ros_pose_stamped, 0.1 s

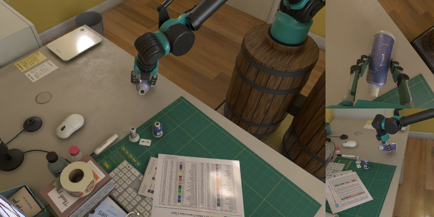R 470 697 66, 34 -15 -93, -72 -68 -16, 57. Camera -102 1187 834, 43 -45 -78, -73 -69 0
pose: {position: {x: 0.4696, y: 0.6969, z: 0.0657}, orientation: {x: -0.896, y: 0.402, z: -0.190, w: 0.001}}
gripper: {position: 0.0570}

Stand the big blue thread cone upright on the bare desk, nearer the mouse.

pose: {position: {x: 0.4686, y: 0.6978, z: 0.0771}, orientation: {x: -0.885, y: 0.444, z: -0.135, w: 0.040}}
gripper: {position: 0.0533}
